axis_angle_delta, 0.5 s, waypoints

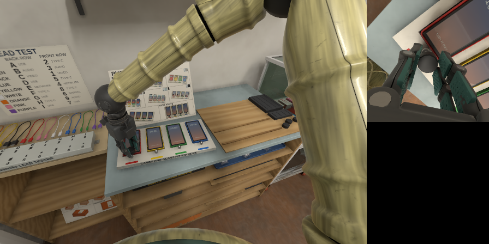R 518 218 927, 1 -1 -100, 81 -59 1, 30. Base. Camera 135 1 1391, 76 0 -65, 1 -100 0

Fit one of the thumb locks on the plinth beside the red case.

position: -0.2 0.6 -0.3; rotation: 0.92 -0.09 0.37 0.5; gripper: 2.6
base: 0.0 0.0 0.0
